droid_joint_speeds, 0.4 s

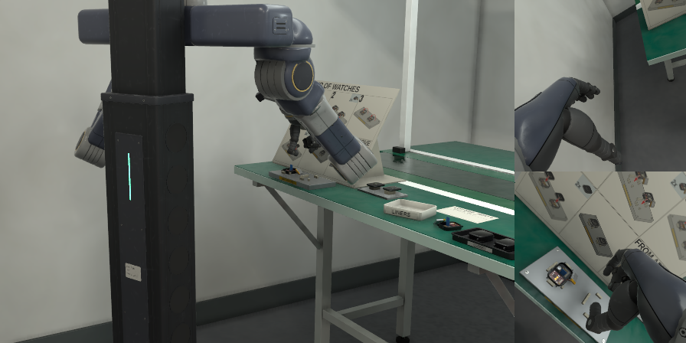R joints 11 48 -64 107 10 -111 67, 459 -28 76, 0 0 -100, 98 -19 0, 31, tips 16 15 108, 16 79 108, 6 43 74, -10 40 66, -21 39 59. L joints 85 45 -42 115 56 -105 -7, 376 419 140, 0 0 -100, -100 0 0, 96, tips 15 12 123, 21 -106 124, 4 -106 125, -13 -107 122, -28 -104 102. Torso joints 456. Base. Camera -1082 -975 411, 79 57 -21, 58 -81 0

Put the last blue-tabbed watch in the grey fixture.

[1.41, -0.30, -0.17, 0.69, 0.77, 0.54, -1.54, 0.68, 0.000, 0.000, 0.000, 0.000, 0.000, 0.000, 0.000, 0.000, 0.000, 0.000, 0.000, 0.000, 0.000, 0.000, 0.000, 0.00, 0.00, 0.00, -0.01, 0.00, 0.00, -0.01, 0.00, 0.000, 0.000, 0.000, 0.000, 0.000, 0.000, 0.000, 0.000, 0.000, 0.000, 0.000, 0.000, 0.000, 0.000, 0.000, 0.000, 0.000, 0.000, 0.000]
